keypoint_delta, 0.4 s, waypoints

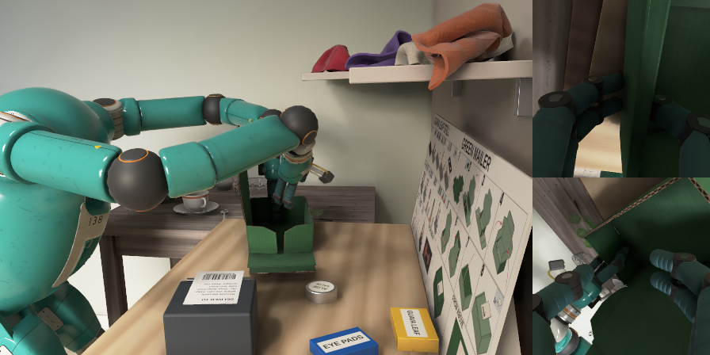R 55 244 1019, 0 67 74, -54 62 -56, 51, tips 0 -34 145, 12 34 146, -12 35 146. L 13 348 1191, 0 100 -5, 0 -5 -100, 8, tips 0 20 145, 12 -5 145, -12 -5 145. Base. Camera 1192, -1 21 98, 100 4 0

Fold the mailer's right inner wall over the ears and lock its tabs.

R488503447492500503504510489t500497501i500502500m500501500 L501499491499501464500501550t500521500i500472501m500472501 B500500500
